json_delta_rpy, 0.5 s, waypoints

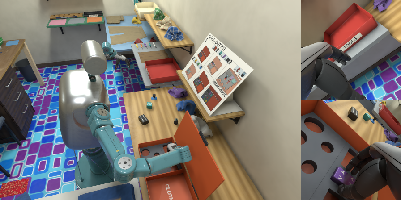R 440 -434 43, 0 1 -100, 16 99 1, 34, tips 15 22 124, 21 72 125, 4 72 125. L 371 429 156, 0 0 -100, -100 0 0, 96, tips 15 12 123, 21 -106 124, 4 -106 125. Base. Camera 129 -948 1012, 25 70 -66, 94 -34 0

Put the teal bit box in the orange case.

{"right": {"position": {"x": 0.7, "y": 21.1, "z": 56.7}, "rotation": {"roll": 0.0, "pitch": -0.1, "yaw": -4.8}, "grip": 0.44, "thumb": {"thumb_x": -0.4, "thumb_y": -4.6, "thumb_z": 0.3}, "index": {"index_x": 0.0, "index_y": 2.9, "index_z": 0.2}, "middle": {"middle_x": 0.0, "middle_y": 3.4, "middle_z": 0.1}}, "left": {"position": {"x": 0.0, "y": 0.1, "z": 0.0}}, "base": {"forward": -0.2, "left": -0.1, "turn_left": 0.0}}
